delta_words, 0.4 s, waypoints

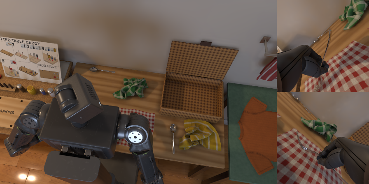R -29 1376 503, 3 98 20, 14 -20 97, 0, tips 13 36 104, 19 41 105, 4 40 104, -11 37 102, -23 39 91. L -333 1368 569, 3 98 19, -15 19 -97, 0, tips 11 -35 104, 18 -40 105, 4 -41 105, -11 -43 102, -23 -42 91. Base. Camera 1420, 1 89 45, 100 -1 0

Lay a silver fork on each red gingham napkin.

R down 20 near 4 tipaway 1t502513495i498491496m499498499r500500500l500499500 L left 11 down 26 near 20 tipaway 1t503489496i498507497m500503499r500502500l500501500 B500500500
